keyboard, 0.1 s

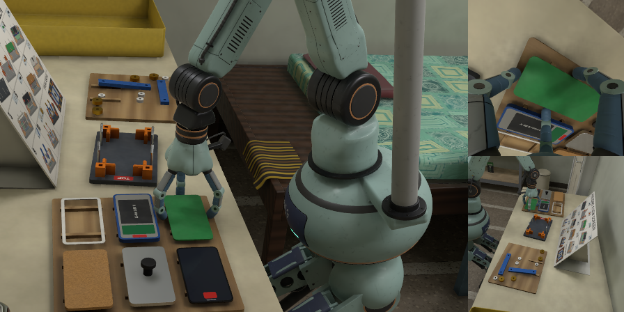R -11 815 1297, 0 100 -1, 22 -1 -98, 90, tips 0 -51 147, 47 27 146, -46 27 146. Base. Camera 837, 5 47 88, 99 -11 0

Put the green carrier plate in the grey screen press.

> x18 middle 1 0 1
